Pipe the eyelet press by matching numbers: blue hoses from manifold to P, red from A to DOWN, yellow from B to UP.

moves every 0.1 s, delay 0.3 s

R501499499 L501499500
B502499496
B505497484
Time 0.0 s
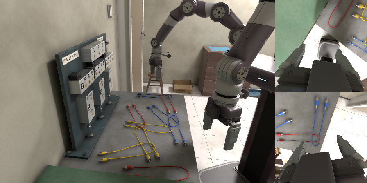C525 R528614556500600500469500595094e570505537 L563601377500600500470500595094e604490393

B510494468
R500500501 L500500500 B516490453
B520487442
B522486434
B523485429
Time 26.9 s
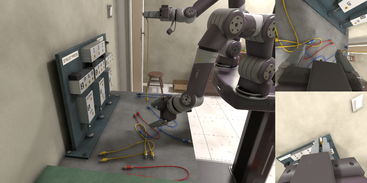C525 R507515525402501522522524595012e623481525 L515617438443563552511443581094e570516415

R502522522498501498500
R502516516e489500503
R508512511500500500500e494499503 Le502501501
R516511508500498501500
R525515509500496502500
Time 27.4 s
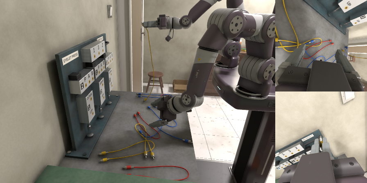C525 R507528539403508523524526594012e618482526 L515617438443563552511443581094e570516415

R532519512500494502500 L502498503500500500460
R538525515499491501500 L505499513499501498460
R540529517498488499500 L510500526497503495460
R536531518497488496500 L516501541494504492472
R530533520497488493500 L519502550491505489500
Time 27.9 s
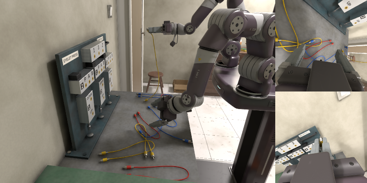C525 R515536545402507519520526594012e619483528 L515617438443563552511443581094e571516415

R523537525495487489500 L521502553489506488500
R517542531493487485500 L521502552487506489500
R508546535492489480500 L520502550485505491500
R501547538491491476500 L519501549485505493500
R496547540491493474500 L518501549485504496500
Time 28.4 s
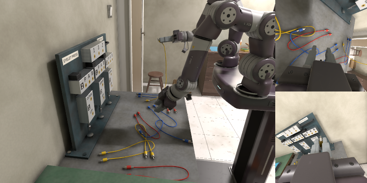C525 R533553554401514498502529596012e616485538 L521618456455575548509450586030e572509432

R493546540492495474500 L517501549485503499500
R490544540493498476500 L517500550485502503500
R489540538494500479500 L517499551487501505500e525513535
R491531530497501487500 L518499551490501507500e521513535
R493521520500501495500e492512510 L516499551492501508500e517516534
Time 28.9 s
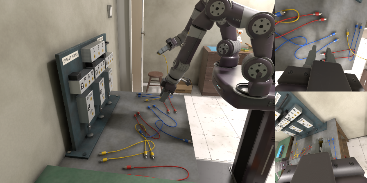C525 R534577574416549475500545589012e605493560 L531619484469591528511475596030e579506455

R496509509e494510509 L515499552494501508500
R498501501500500500500 L516498550496501507500
L513499541499500505500
L509499529
L505499514
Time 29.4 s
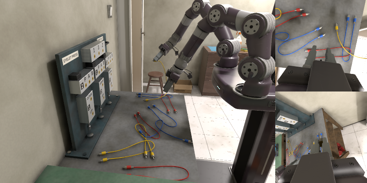C525 R529595591431566471512550586012e597504572 L540619512459591508513497599030e590514474

L502499504
hold
hold
hold
hold
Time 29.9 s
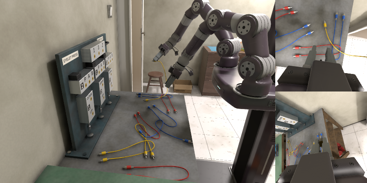C525 R528595591431566471512550586012e596504572 L545619528454588506513500599030e593518482

R501498498 L500499498
R500498497 L500499497
hold
hold
hold
hold
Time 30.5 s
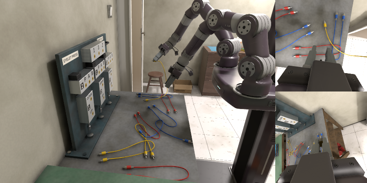C525 R528595590431566471512550586012e596504572 L545619528454588507514500599030e593518481

L490505503499496502497
L478512506499491505500
L468517509499485509500
L463518511500480512500
L463519511500481513500
L466518510500484511500
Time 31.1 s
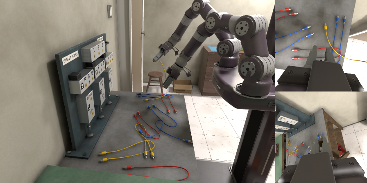C525 R528595590431566471512550586012e596504572 L540622529451587503507501600027e591522484

L472515508501491507500
L480511506501497504500
L489505503
hold
hold
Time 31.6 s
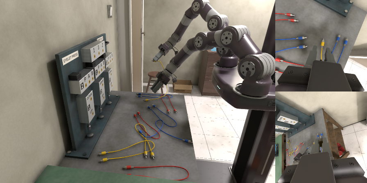C525 R528595590431566471512550586012e596504572 L523631535439578486479501598027e584545495

hold
L491515497500504500500
L482529494500507500500
L482533494
L488527497501502500500
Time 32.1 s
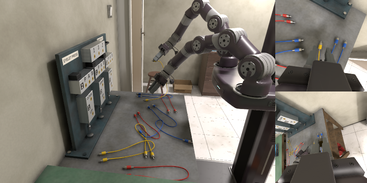C525 R528595590431566471512550586012e596504572 L519633536437577486478500598027e582548496

L495520498
L500512499
L501505499
hold
hold
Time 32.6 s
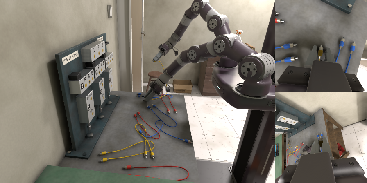C525 R528595590431566471512550586012e596504572 L512647535437577489484501599027e578561495

hold
hold
hold
L501505498500500499473
hold
